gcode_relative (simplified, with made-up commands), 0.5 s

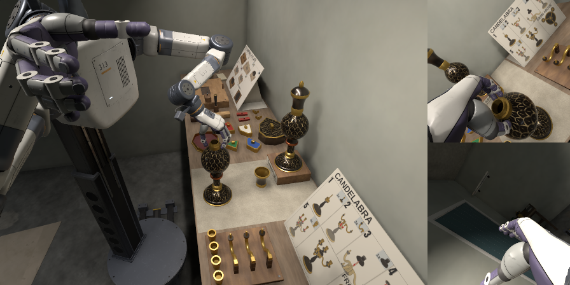R 492 -452 802, 100 -1 2, -1 -100 0, 96, tips 15 -12 123, 21 106 124, 4 106 125, -13 107 122, -28 104 102. L 426 55 278, 0 0 -100, -99 -12 0, 48, tips 15 -15 124, 24 -78 125, 7 -79 126, -10 -40 66, -22 -39 60. Base. Camera 665 -672 884, -25 75 -62, 96 28 -5

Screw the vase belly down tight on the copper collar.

T2 G91 G1 X0.4 Y-0.4 Z0.4 A0.0 B-0.1 C-2.1 S34.7
T2 M100 (thumb) 0.1 -7.1 0.1
T2 M100 (index) -0.7 7.5 0.0
T2 M100 (middle) 0.0 5.9 -0.9
